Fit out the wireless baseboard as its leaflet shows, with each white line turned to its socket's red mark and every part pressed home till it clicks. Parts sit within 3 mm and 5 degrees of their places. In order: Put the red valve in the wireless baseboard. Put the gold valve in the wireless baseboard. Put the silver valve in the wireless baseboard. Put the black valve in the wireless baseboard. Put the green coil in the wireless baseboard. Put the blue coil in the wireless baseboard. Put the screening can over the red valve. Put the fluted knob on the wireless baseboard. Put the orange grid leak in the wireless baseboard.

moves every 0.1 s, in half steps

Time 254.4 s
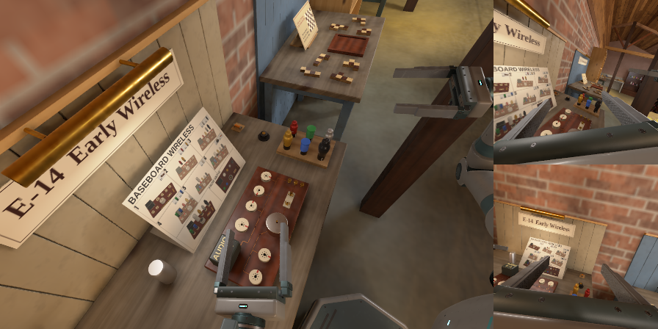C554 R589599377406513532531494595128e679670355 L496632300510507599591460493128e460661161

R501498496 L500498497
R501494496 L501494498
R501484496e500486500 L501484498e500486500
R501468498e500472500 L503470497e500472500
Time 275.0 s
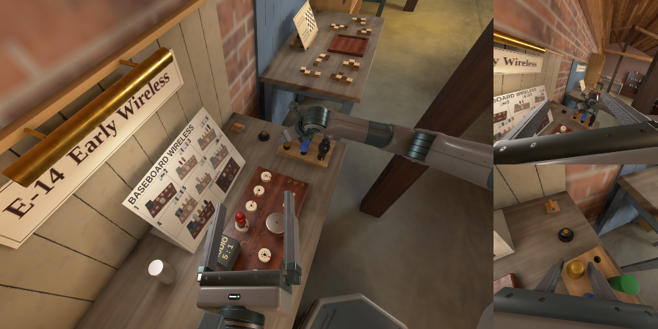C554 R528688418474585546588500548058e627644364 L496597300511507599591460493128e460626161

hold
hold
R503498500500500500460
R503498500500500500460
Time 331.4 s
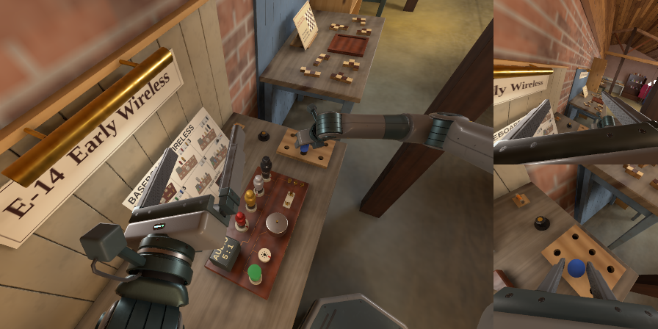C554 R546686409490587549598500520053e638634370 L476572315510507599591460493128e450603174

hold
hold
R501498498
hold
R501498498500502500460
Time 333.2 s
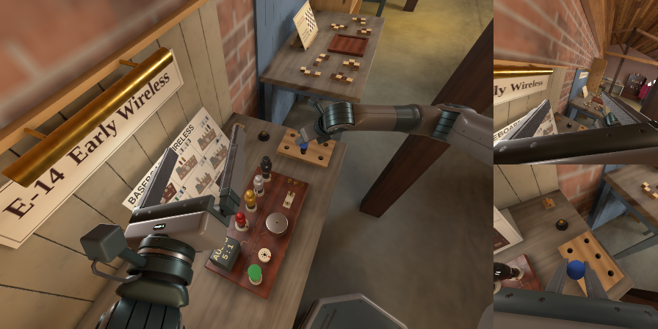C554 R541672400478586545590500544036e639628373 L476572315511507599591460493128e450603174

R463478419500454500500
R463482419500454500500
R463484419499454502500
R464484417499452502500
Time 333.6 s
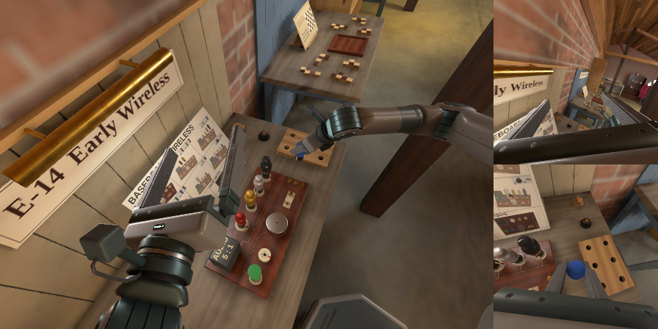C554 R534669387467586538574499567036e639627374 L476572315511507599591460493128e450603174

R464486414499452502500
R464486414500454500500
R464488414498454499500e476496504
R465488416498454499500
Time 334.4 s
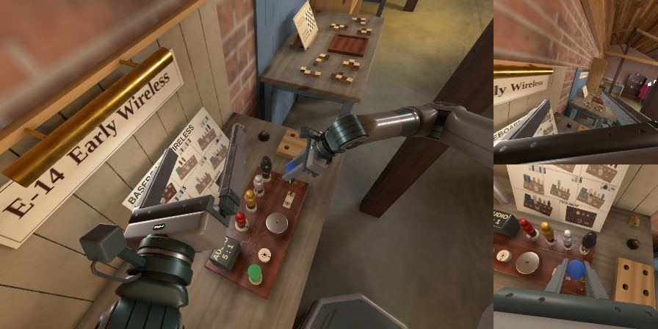C554 R521665358452587514527500596036e632627375 L476572315511507599591460493128e450603174

R467486414500454500500
R468488415498454499500
R468488415498454499500
R470486416500454500500
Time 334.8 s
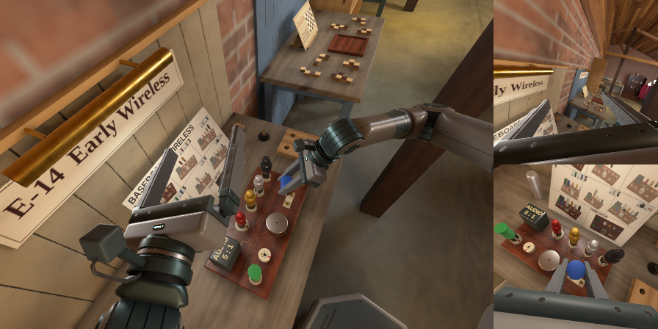C554 R515663344450587500500500600036e625628374 L476572315510507599591460493128e450603174

R471486415500452500500
R471486415499452502500
R471486415499454502500
R471488415500454500500
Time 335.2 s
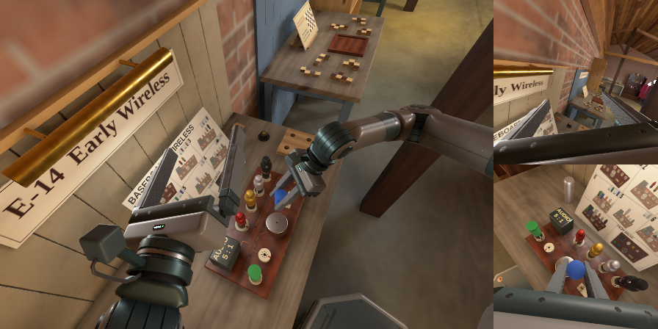C554 R510661329452587486471500596036e615628373 L476572315510507599591460493128e450603174

R471490415500454500500
R473492416500454500500
R473496416500454500500
R474504417500454500500
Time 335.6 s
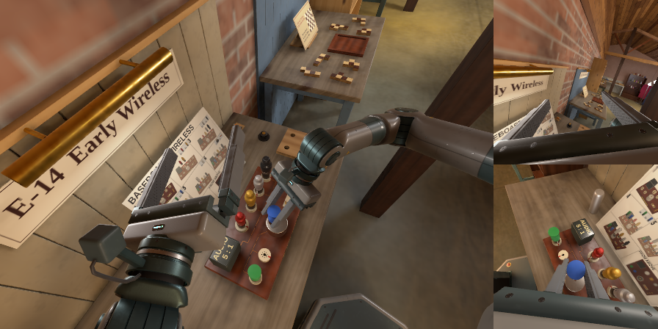C554 R505660316457587475449500586036e604628371 L476572315510507599591460493128e450603174

R476512419500454500500
R478526423498454499500
R480536432497454500500
R486548447499456502500
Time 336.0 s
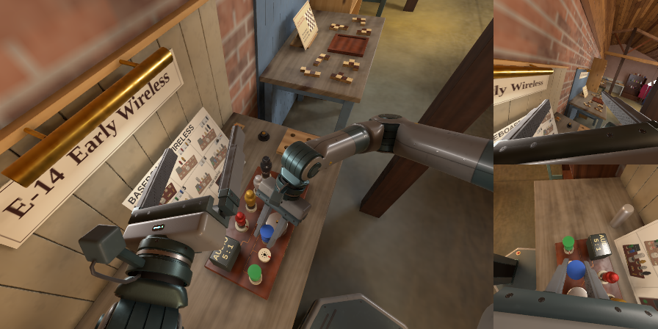C554 R499664301468587462425501566036e593629366 L476572315510507599591460493128e450603174

R493552464499462502500
R500550477500470500500
R503540490500478500500
R504522495502486501500
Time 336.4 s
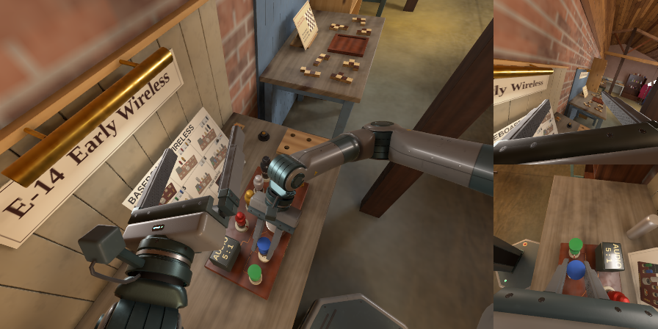C554 R498673296476587456413501550036e589632363 L476572315510507599591460493128e450603174

hold
R503500500
hold
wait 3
R503498503
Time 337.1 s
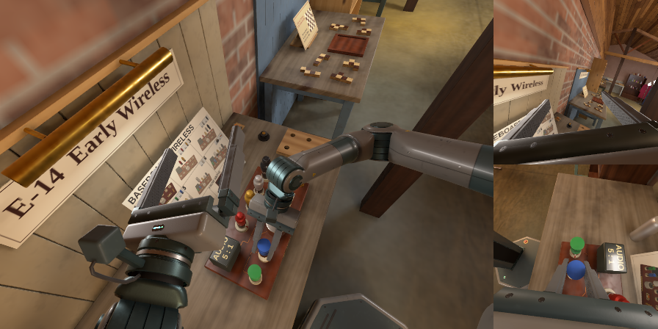C554 R498674296477587456412500547036e589633363 L476572315511507599591460493128e450603174

hold
hold
hold
R503506500
R503514500
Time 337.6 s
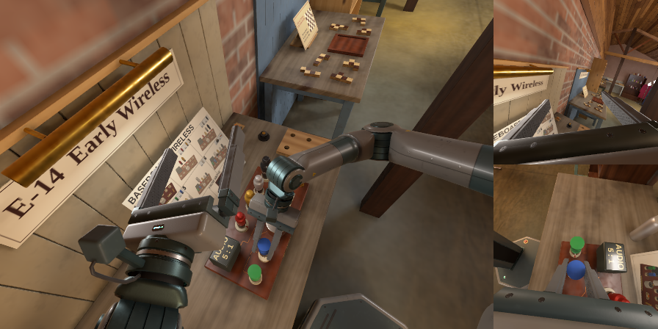C554 R498674297477587456412500547036e589633363 L476572315511507599591460493128e450603174

R503520500
R503516500
R501514498
R501512498
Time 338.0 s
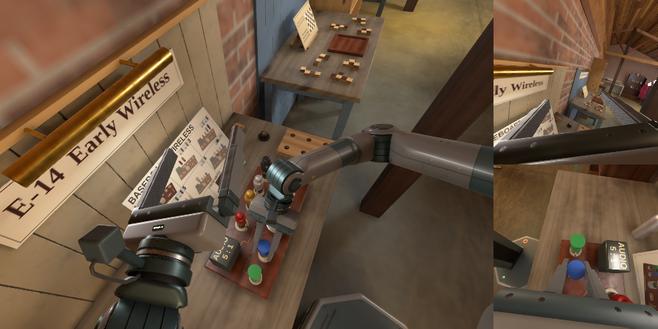C554 R498678297477587456412500547036e590634362 L476572315511507599591460493128e450603174

R501510498
R503508500
hold
hold
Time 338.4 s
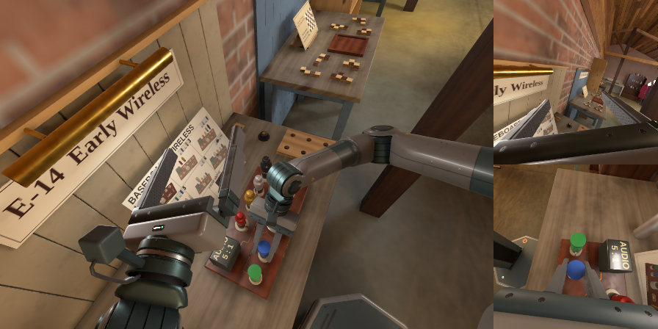C554 R498679296476587456412500547036e590635362 L476572315511507599591460493128e450603174

hold
hold
R503510500
R503520500
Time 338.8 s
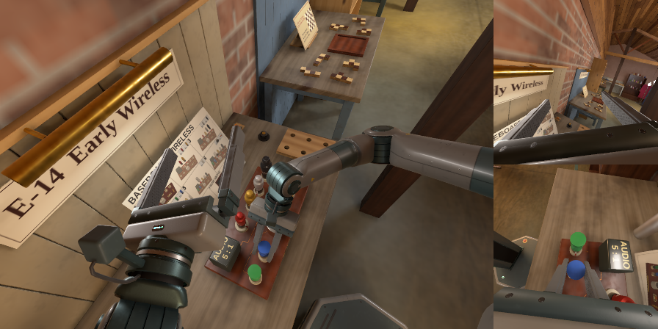C554 R498680296477587456412500547036e590635362 L476572315511507599591460493128e450603174

R503530500
R503528500
R503528500
hold
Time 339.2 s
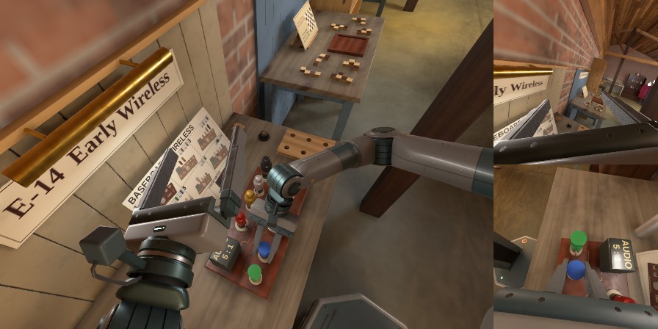C554 R498682296476586456412500547036e591636361 L477571314511507599591460493128e450603174

R503516500
R503504500
R503498500
R503492500
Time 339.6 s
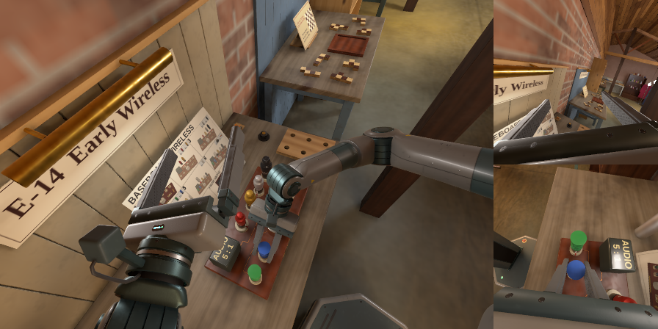C554 R498682296476586456412500547036e591636361 L476572315511507599591460493128e450603174

R503490500
hold
hold
hold
hold
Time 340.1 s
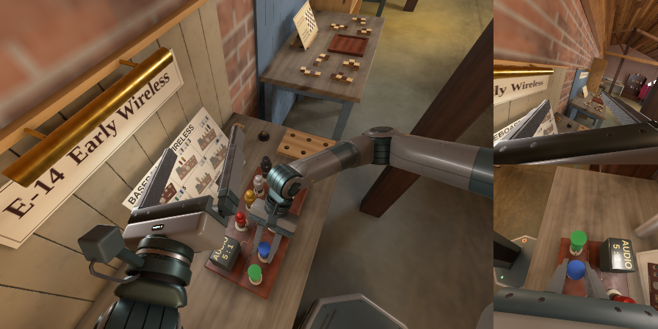C554 R498682296476587456412500547036e591636361 L476572315511507599591460493128e450603174

R503490500498500499517
hold
hold
hold
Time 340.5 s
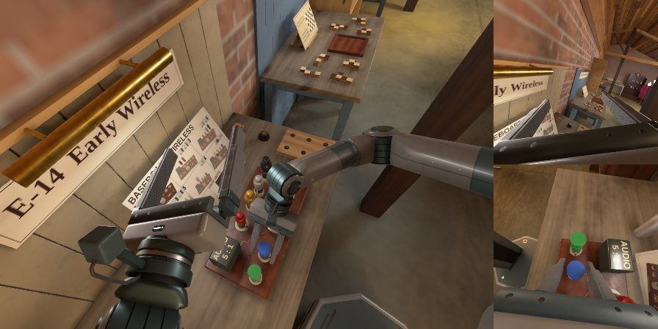C554 R498680296477586456412500547053e591636361 L476571315511507599591460493128e450603174

hold
hold
hold
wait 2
R503474500 L503480500
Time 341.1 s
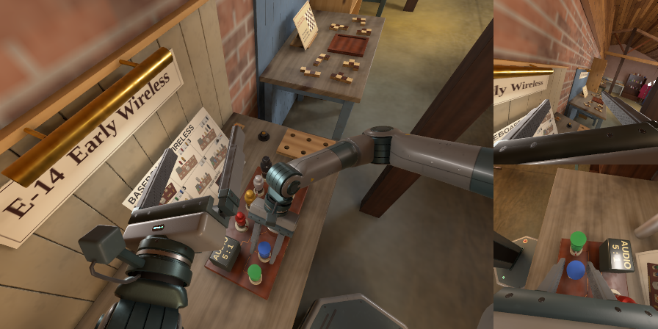C554 R498681296477587455412501547053e591636361 L476572315511507599591460493128e450603174

R503448500 L503460500
R498412499502510501500 L503432500
R493396497499520502500 L504416498
R465394492499530502500 L504408498
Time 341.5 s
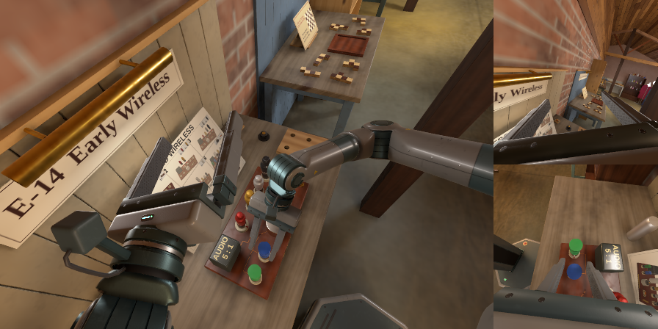C554 R498671296475587457413500550053e588631364 L476564315511507599591460493128e449597176

R436412487497534500520 L504410498
R401446482497536503500 L503422500
R383478480497538503500 L500438500
R373504482497540503500 L503462500
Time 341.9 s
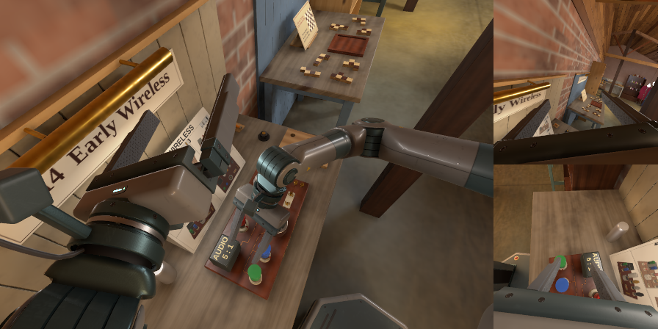C554 R483658294465586462427500568073e577626360 L476549315511507599591460493128e447587179

R370516483497540503500 L504480498
R372524484499540504500
R372528487499540504500
R372528489501542506500
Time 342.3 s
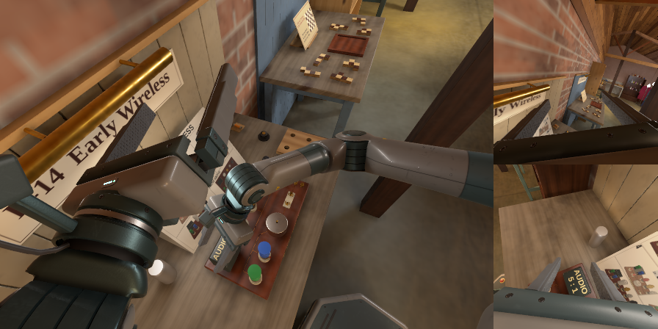C554 R460661291456585470445501583073e563627349 L476547315511507599591460493128e447586179

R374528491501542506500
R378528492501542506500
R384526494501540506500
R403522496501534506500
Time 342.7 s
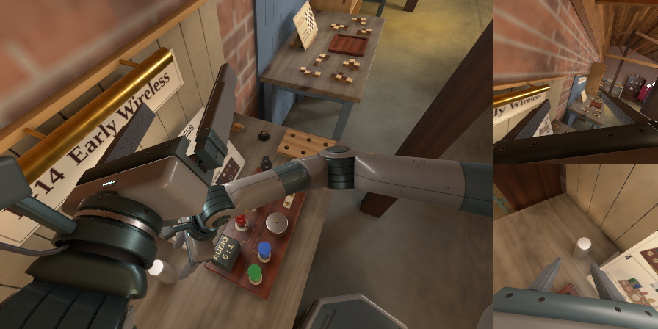C554 R441666290450584480464501593073e550626335 L476547314510507599591460493128e447586179

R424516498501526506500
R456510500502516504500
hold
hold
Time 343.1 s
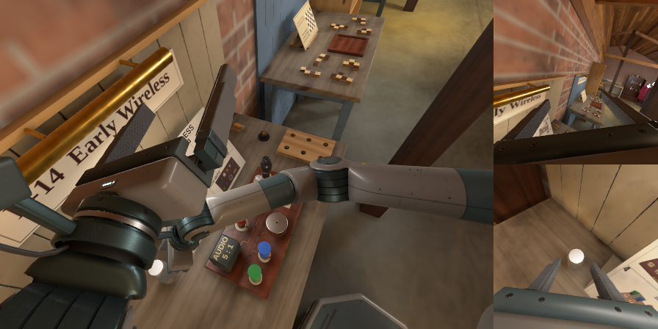C554 R428669289446583487478500597073e544625327 L476547314510507599591460493128e447586179

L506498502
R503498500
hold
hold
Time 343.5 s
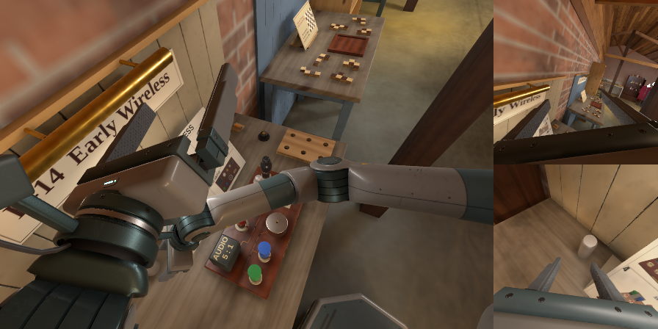C554 R428669290446583488478500598073e544625327 L476547315511507599591460493128e447586179

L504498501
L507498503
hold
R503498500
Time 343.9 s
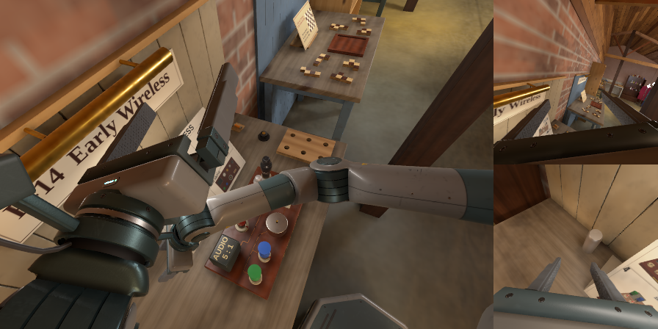C554 R428669290446583488478500598073e544625327 L476547315511507599591460493128e447586180

L504498501
hold
hold
R516478503
R532458505
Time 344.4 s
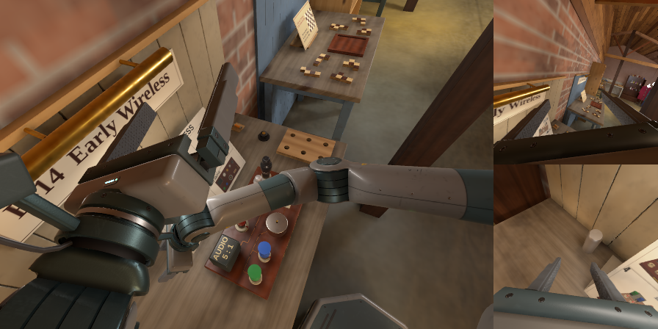C554 R428669289446583488478500598073e544625327 L476547315511507599591460493128e447586180

R553434504
R570422502
R584416498
R589414498
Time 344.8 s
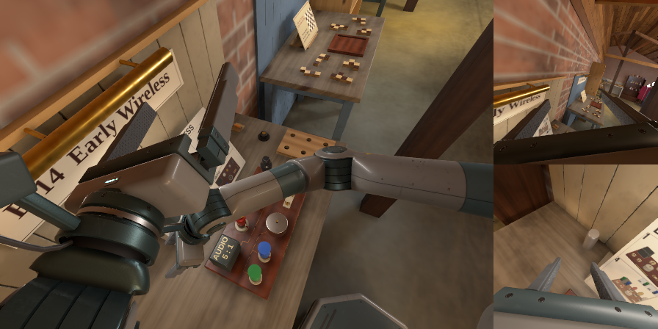C554 R439656290445583488478499598073e549623335 L476547315511507599591460493128e447586180

R593416493498500499500
R594416491
R593420490
R589426492
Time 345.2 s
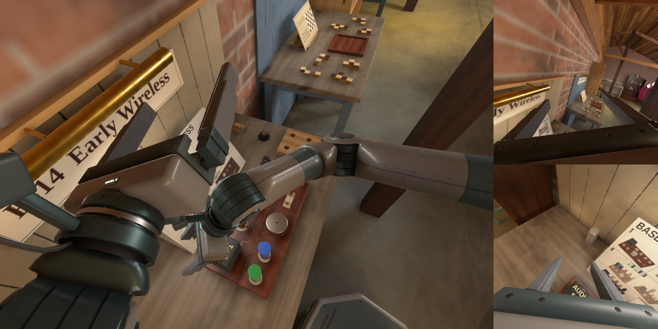C554 R452644289445583488478500598073e554620344 L476547315511507599591460493128e447586180

R576436492
R561450495
R539468496
hold
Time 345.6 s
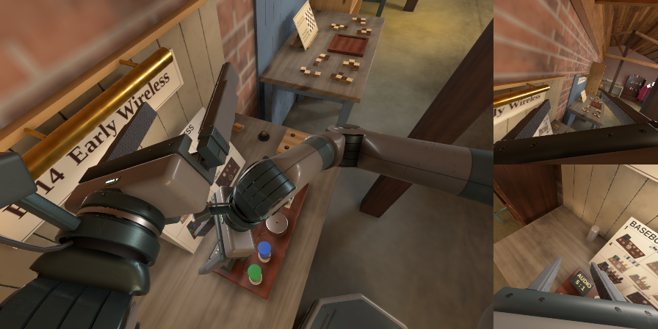C554 R465633287445583488478500598073e556617348 L476547315511507599591460493128e447586180

hold
hold
hold
hold
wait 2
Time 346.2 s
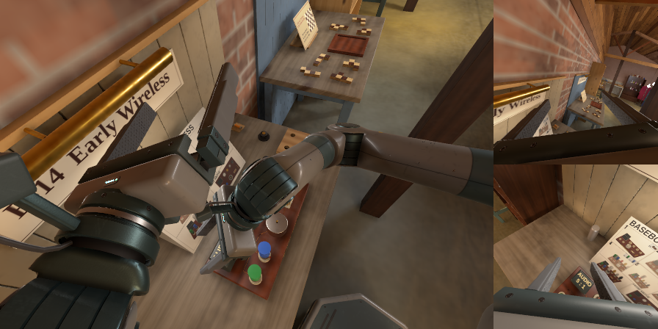C554 R465633287446583488478500598073e556616348 L476547315511507599591460493128e447586180

R504498501
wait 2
B502498505
B509494519
B518488537
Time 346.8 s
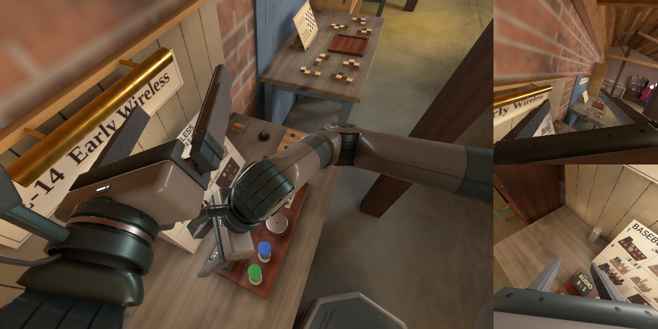C554 R463632284446583486475500597073e552616348 L473546312507507600592460496128e448586178

B525484552
B529482558
B528482557
B523485547
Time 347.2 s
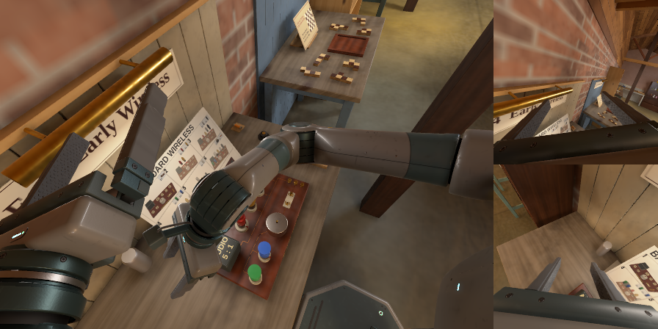C554 R450633276449583478461500592073e528616351 L455547305493507599591459510128e452586166

B514491530
hold
hold
hold
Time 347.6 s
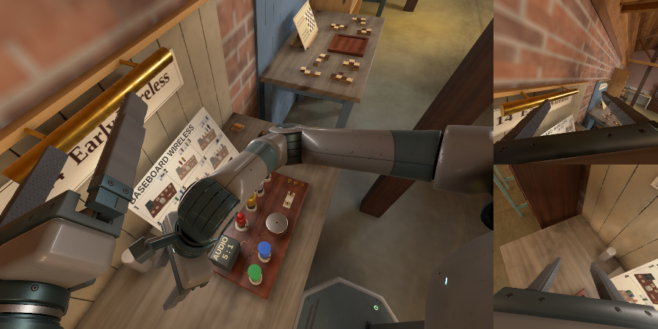C554 R447633271450583476456500590073e520616351 L450547300487507599590460514128e453586162

hold
hold
hold
hold
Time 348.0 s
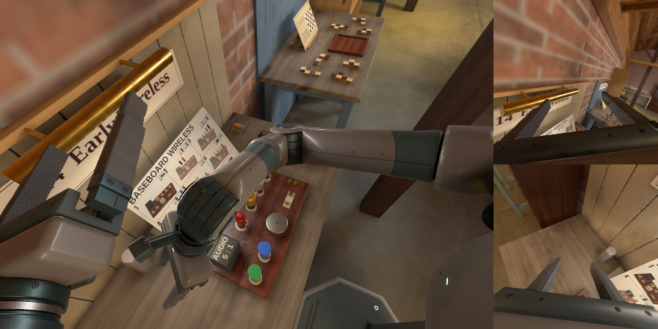C554 R446633271450583475456500590073e520616351 L450547300487507599590460514128e453586162

hold
hold
hold
hold
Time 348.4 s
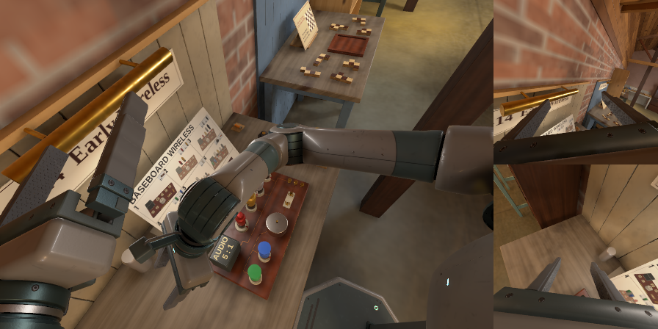C554 R447633271450583476456500590073e520616351 L450547300487507599590460514128e453586162

hold
R484514512500508500500
R464530523500518500500
R440554537500530500500
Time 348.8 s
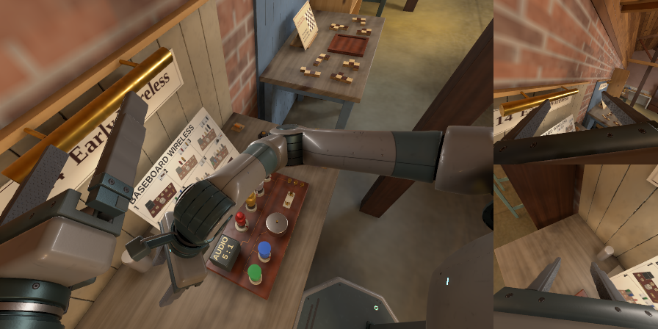C554 R443636273449583479462500592073e520617350 L450547300487507599590460514128e453586162

R424568546500540500500
R413578555502544499500
R408580558500546500500
R407582559501548502500
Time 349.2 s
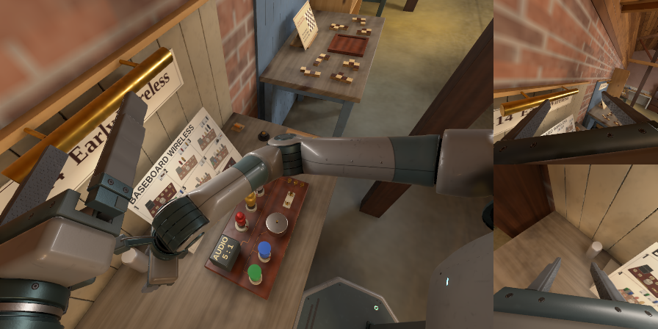C554 R427649282446584492487501599073e519621345 L450547300487507599590460515128e453586162

R408584558501548502500
R412580556501546502500
R418574554501544502500
R431564545501538502500e476492446
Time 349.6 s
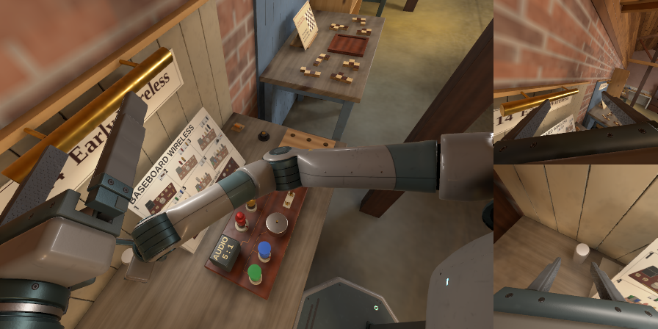C554 R412664291447584507514500599073e517624336 L450547300487507599590460515128e453586162

R446550534501530502500e475478458
R467526523501518502500
hold
hold
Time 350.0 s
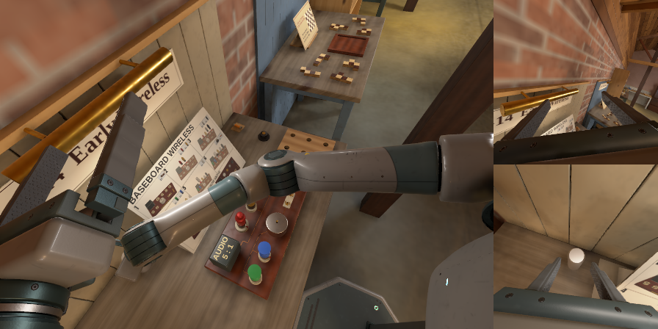C554 R406669295448584513524500597073e513621331 L450547300487507599590460514128e453586162

R504498502
hold
hold
hold
R501498502
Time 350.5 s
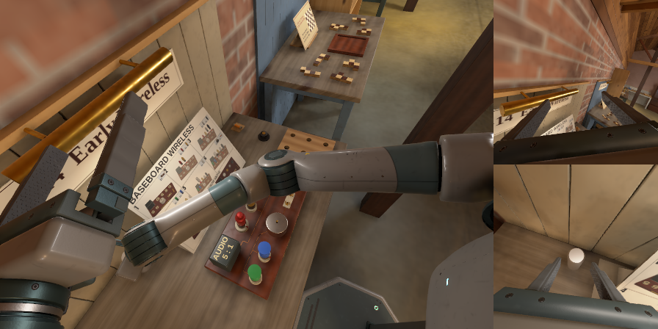C554 R406669295447584513524500597073e513621331 L450547300487507599590460514128e453586162

R500498500
hold
hold
hold
R494514505
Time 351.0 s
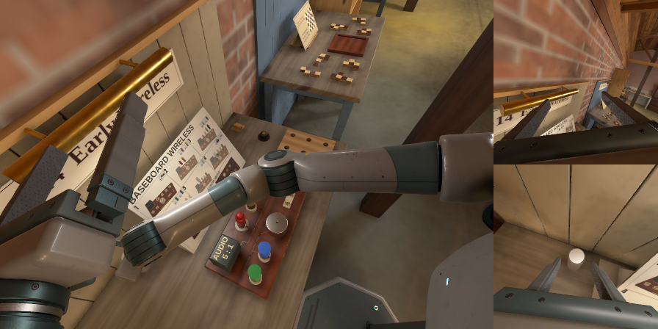C554 R405669295447584513524500597073e513621331 L450547300487507599590460514128e453586162

R481534507
R467556510e487494467
R461564512e484488459
R463560511
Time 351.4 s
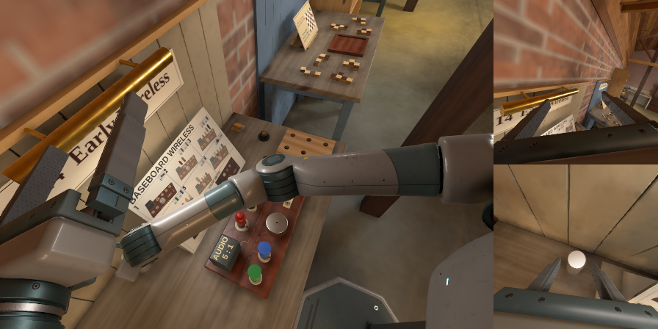C554 R400677296448584513524500597073e512620327 L450547300487507599590460515128e453586162

R469550512498502501500
R478538507
R485526507
R492514503
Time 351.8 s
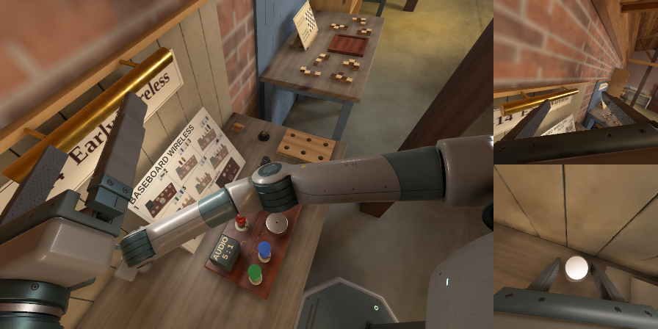C554 R395685298448584513525500597073e510620320 L450547300487507599590460514128e453586162

R498504504501500502500
hold
hold
hold
